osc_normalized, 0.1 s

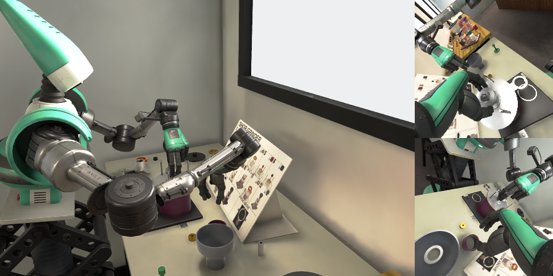R 458 -270 158, 0 0 -100, -43 90 0, 30, tips 15 24 124, 24 69 126, 7 69 126, -10 40 66, -21 39 60. L 398 -60 172, 0 -1 -100, 2 100 -1, 44, tips 16 -17 124, 24 -75 125, 6 -75 125, -10 -43 56, -22 -41 51. Base. Camera 153 -1034 651, 34 88 -35, 93 -37 -2

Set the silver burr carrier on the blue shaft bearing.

[0.000, 0.000, 0.000, 0.000, 0.000, 0.000, 0.37, 0.000, 0.000, 0.000, 0.000, 0.000, 0.000, 0.000, 0.000, 0.000, 0.000, 0.000, 0.000, 0.000, 0.000, 0.000, -0.001, -0.001, -0.012, 0.000, 0.000, 0.000, 0.40, 0.000, 0.000, 0.000, 0.000, 0.000, 0.000, 0.000, 0.000, 0.000, 0.000, 0.000, 0.000, 0.000, 0.000, 0.000, 0.000, 0.000, 0.000]
